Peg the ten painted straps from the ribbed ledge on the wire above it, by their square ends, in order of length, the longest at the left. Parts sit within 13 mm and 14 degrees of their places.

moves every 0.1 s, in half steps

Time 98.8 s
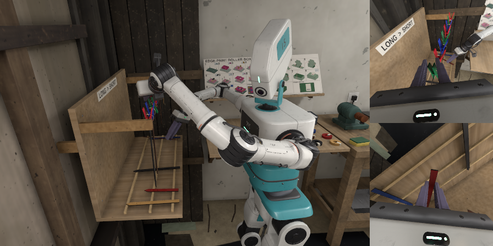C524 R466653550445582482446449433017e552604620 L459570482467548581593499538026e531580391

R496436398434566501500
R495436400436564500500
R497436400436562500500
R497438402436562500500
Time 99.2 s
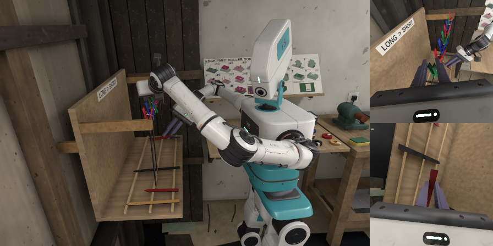C524 R466639528434571475428431496017e541598614 L459570482467548581593499538026e531580391

R497438402436562500500
R497438402436562500500
R495438401435564502500
R495440400435566502500
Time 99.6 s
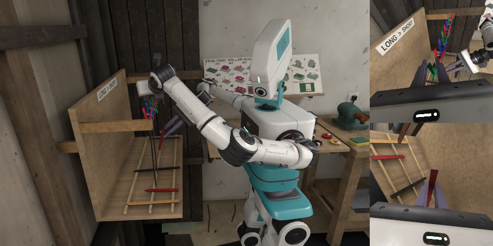C524 R465625507422559478442444559017e522590596 L459570482467548581593499538026e531580391

R495440400436566500500
R495442400436564500500
R497446410442556501500e462470362
R499454425450548501500e485466384
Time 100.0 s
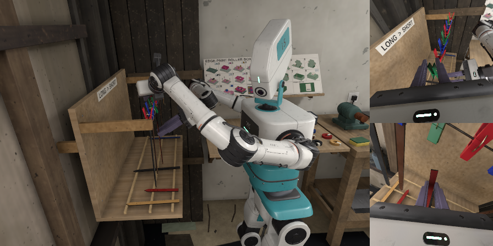C524 R464612485415551492480482596017e508583565 L459570482467548581593499538026e531580391

R499462448465534501500e498470421
R499472471479518501500e507474458
R499482487491506502500e508480486
R499494496498502501500
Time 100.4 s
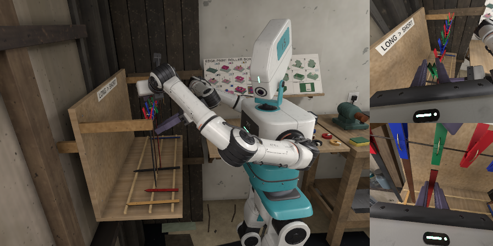C524 R464606478413550498497500600017e509577553 L459570482467548581593499538026e531580391

hold
hold
hold
hold
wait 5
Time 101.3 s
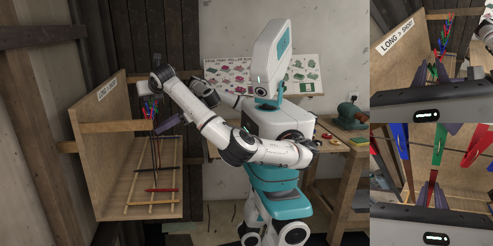C524 R463606478413550498498500600017e509577553 L459570482468548581593499538026e531580391

R498490499
R498480499
R498468499
R496462499
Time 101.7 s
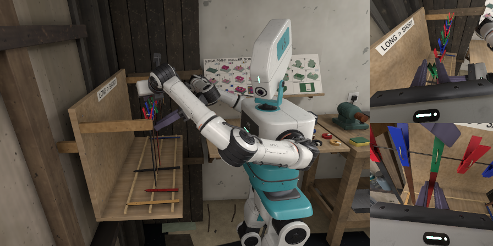C524 R463600478413550498498500600017e510576553 L459570482468548581593499538026e531580391

R496468499
R498480499
hold
R501498498
